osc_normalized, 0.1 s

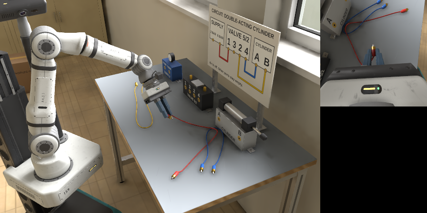R 456 316 81, 62 -19 -76, -29 -96 0, 11. Base. Camera 1006 -527 765, -48 69 -54, 84 54 -6

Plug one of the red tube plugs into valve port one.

[-0.039, 0.066, 0.000, -0.001, 0.010, 0.108, 1.00, 0.000, 0.000, 0.000]
